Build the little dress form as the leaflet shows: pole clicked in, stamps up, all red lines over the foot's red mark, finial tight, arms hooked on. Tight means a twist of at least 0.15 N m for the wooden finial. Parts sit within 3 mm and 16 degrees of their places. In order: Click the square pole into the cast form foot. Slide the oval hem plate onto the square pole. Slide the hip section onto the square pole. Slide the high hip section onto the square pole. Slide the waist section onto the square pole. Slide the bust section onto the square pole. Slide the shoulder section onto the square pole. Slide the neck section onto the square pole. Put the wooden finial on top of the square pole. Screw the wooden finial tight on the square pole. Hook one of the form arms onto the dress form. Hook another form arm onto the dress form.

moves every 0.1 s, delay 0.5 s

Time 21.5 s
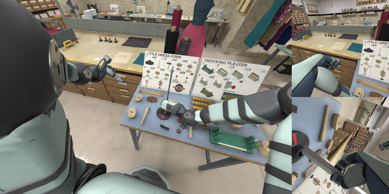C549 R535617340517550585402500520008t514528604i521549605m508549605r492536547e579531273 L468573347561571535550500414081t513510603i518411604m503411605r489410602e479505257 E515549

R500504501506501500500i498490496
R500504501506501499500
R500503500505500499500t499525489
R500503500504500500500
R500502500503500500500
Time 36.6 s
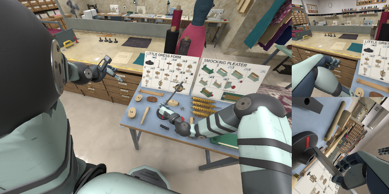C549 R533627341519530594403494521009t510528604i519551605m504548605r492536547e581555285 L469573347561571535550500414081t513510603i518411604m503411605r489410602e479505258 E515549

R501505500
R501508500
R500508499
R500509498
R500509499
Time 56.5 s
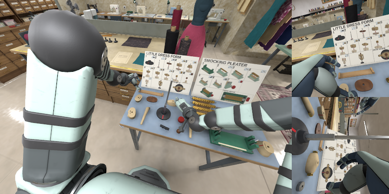C549 R558622339536572559443467575045t512511604i519568605m505568605r492534555e590534270 L494600360557582506510501400046t513501602i513421603m505463563r492466555e476515283 E515549

R505486505497509517500 L515526501500507502500
R505485504498509517500 L513527501500507502500
R505485503498509517500 L510527502500506502500
R506485502498509517500 L509527503500506501500
R506484500498509517500 L507527503501506501500
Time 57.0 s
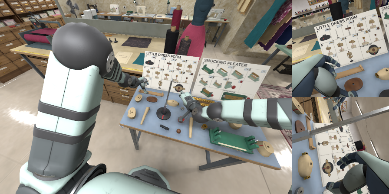C549 R562616344523584549470458586045t512511604i519568605m505568605r492534555e596534266 L506609360554584497495500400046t513501602i513421603m505463563r492466555e477519289 E515549

R507483499498509517500 L506524502501506501500
R507482497498509517500 L504521501501505501500
R508482495499509517500 L503515500500505501500
R510482492499509517500 L502509500500504501500
R512482489499509517500 L500504500500503501500
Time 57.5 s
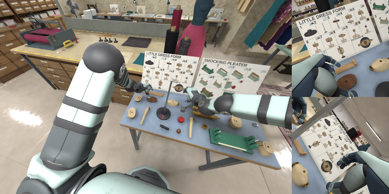C549 R564609346503590543498457590045t512511604i519568605m505568605r492534555e600533261 L512624362551585491483499402046t513501602i513421603m505463563r492466555e479529298 E515549

R513480487499510517500
R514480484499511516500 L499500499
R516480482499511515500
R518479479499511515500e515505471
R520479476499512515500e515506469
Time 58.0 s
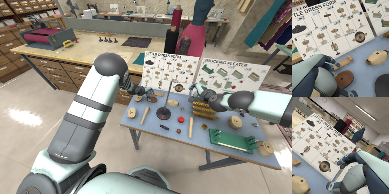C549 R568600343482589541526464590045t512511604i519568605m505568605r492534555e607532252 L514632362548587487474500403046t513501602i513421603m505463563r492466555e479537303 E515549

R521479474499513514500e513506468
R522478472499513513500
R522478471499514512500
R522479470499515511500e512515472 L499499499
R520481471499515510500e512519479
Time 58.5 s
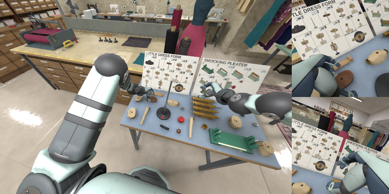C549 R577590335465582545552477582045t512511604i519568605m505568605r492534555e614532238 L514632363548587486473499404046t513501602i513421603m505463563r492466555e479538304 E515549

R519483473499515509500e509517486
R514486479499514506500e504508494
R507491487499512504500e500499501
R502496494500508502500e498496504
hold
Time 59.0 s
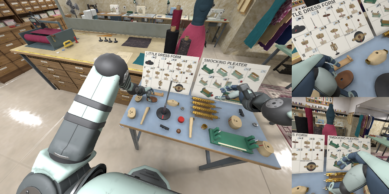C549 R590578320460573555576494564045t512511604i519568605m505568605r492534555e622540219 L514632363548587486473500404046t513501602i513421603m505463563r492466555e479538304 E515549

R499499499
hold
hold
hold
hold
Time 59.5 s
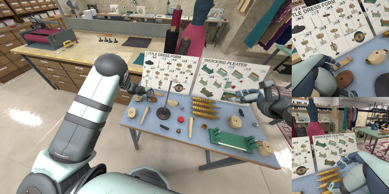C549 R595574314464571561587500550045t512511604i519568605m505568605r492534555e623541217 L514632363548587486473500404046t513501602i513421603m505463563r492466555e479538304 E515549

R497499500
hold
R497499499
hold
hold
L499508506501498499500
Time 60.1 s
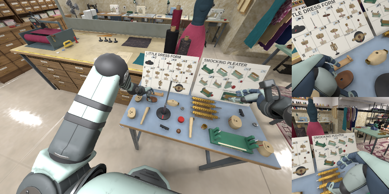C549 R595574314465571561587500550045t512511604i519568605m505568605r492534555e623541217 L514632363548587486473500404046t513501602i513421603m505463563r492466555e479538304 E515549

L499517513501497499500
L498523517500497500500
L498524518500497500500
L499523516500497500500
L499520513
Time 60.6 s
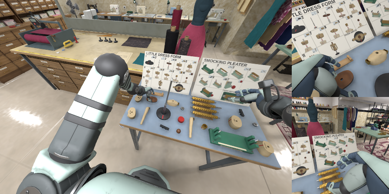C549 R594574314465571561587500550045t512511604i519568605m505568605r492534555e623541217 L514633363548587487474500404046t513501602i513421603m505463563r492466555e479539305 E515549

L500517508
L501515503
R499499499 L501512500
L500509499
L500505499
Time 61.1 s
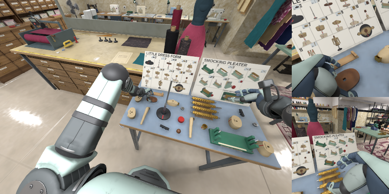C549 R594574314465571561587500550045t512511604i519568605m505568605r492534555e623541217 L514644371549587489478500402046t513501602i513421603m505463563r492466555e478549310 E515549

Lt498499500
Lt497499500
Lt496499500
Lt498498498i500502498
Lt499494494i500505494
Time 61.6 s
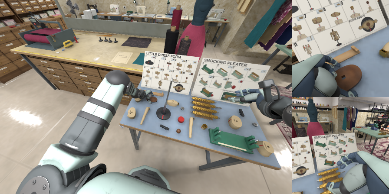C549 R594574314465571561587500550045t512511604i519568605m505568605r492534555e623541217 L515651374549587489479500402047t514502602i513421603m505463563r492466555e477556313 E515549

Lt499494494
Lt499494494i500504494
Lt499495494i500504494
Lt500492499i500508499m500500499
Lt501482499i502517498m500500497r500500498
Lt501484500
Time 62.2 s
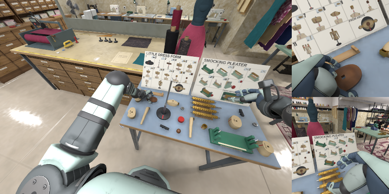C549 R594574314465571561587500550045t512511604i519568605m505568605r492534555e623541218 L515651374549587489479499402044t514500600i513424600m505463563r492466555e477557313 E515549

Lt500487498i501513497m500500497r500500497
Lt500487497i501514496m500500497
Lt500486497i501515496r500500498
Lt500485497i502516496m500500497r500500498
Lt500484497r500500498
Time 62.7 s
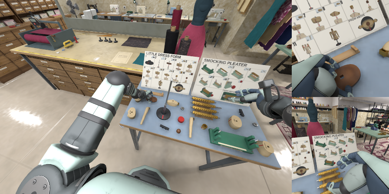C549 R594574314465571561587500550045t512511604i519568605m505568605r492534555e623541217 L515651374549587490479500402032t513491594i513430595m505463561r492466555e477556313 E515549

Lt500483497i502517495m500500498r500500498
hold
Lt500481496i502518494m500499498r500499498
hold
L499500499
L499493499
L499483499m500500499r500499499
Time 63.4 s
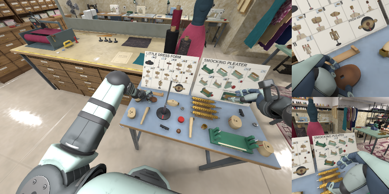C549 R594574314465571561587500550045t512511604i519568605m505568605r492534555e623541217 L515651374549587490479500402032t513491594i513431595m505463554r492466549e477556313 E515549

L502469498501501499500e504479492
L506461495502502499500
L511455493503505500500
L516454492504508500500
L515452493504509500500
L512452494504508499500
L507449495503505499500
